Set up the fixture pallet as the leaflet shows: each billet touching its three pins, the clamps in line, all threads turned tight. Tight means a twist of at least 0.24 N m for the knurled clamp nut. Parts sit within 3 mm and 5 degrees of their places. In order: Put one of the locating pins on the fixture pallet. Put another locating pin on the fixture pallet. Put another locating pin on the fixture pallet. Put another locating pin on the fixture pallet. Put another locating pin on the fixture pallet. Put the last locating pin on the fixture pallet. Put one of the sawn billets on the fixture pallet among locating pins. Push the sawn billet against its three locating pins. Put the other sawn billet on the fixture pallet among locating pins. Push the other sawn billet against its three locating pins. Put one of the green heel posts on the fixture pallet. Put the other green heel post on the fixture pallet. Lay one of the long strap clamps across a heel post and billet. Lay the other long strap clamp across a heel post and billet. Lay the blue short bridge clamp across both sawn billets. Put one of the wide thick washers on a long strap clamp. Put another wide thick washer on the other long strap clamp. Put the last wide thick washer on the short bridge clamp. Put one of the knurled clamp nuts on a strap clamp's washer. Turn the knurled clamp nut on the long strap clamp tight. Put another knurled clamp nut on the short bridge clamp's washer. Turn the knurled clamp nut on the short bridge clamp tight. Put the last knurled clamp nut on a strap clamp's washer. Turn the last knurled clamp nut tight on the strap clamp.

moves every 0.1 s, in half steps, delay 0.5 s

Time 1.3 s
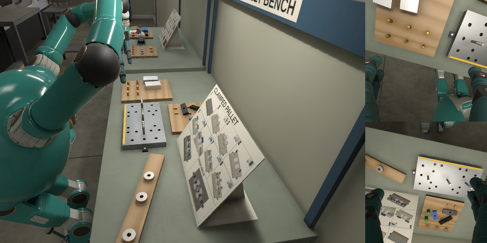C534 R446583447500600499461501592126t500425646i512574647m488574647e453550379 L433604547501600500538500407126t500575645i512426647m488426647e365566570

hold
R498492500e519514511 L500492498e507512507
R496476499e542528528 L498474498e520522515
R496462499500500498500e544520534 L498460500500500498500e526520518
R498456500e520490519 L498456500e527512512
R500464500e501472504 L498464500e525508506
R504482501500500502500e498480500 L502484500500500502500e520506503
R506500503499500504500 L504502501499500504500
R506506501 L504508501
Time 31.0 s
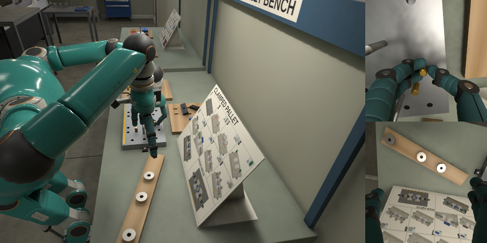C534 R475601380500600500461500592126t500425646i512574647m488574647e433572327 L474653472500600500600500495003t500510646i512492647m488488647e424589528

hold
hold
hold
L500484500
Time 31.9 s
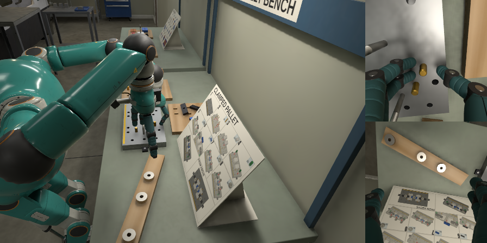C534 R475601380500600500461500592126t500425646i512574647m488574647e433572327 L474653472500600500600500495031t500524646i512477647m488477647e424589528

L446478610500482500500
L444492613500482502500
L444500613500482502500
L444500613500482502500
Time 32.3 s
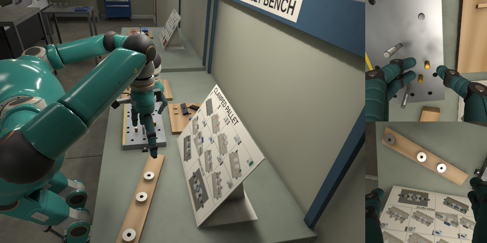C534 R475601380500600500461500592126t500425646i512574647m488574647e433572327 L471638478501600500600499500031t500524646i512477647m488477647e422582532

L444500613502484502500e411494572
L441500615502484502500e406490564
L441500615500482502500
L444500613500482502500
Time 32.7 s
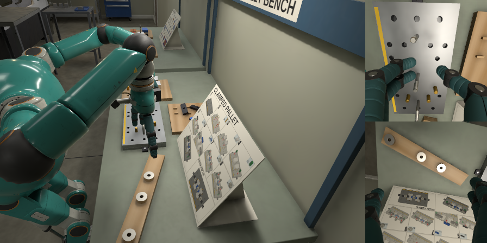C534 R475601380500600500461500592126t500425646i512574647m488574647e433572327 L458634505501600500599499515031t500524646i512477647m488477647e404579557

L444500613500484500500
L444502613502484500500
L444516611502482500500
L444532607500482502500
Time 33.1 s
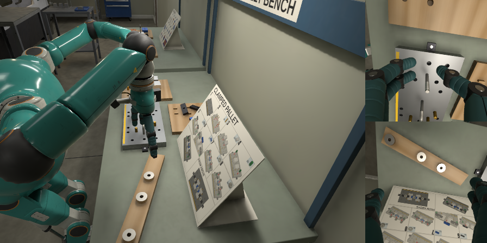C534 R475601380500600500461500592126t500425646i512574647m488574647e433571326 L446634529500600500596500528031t500524646i512477647m488477647e384578571

L458550581500486502500
L477562547502488500500
L491548519
L497520506
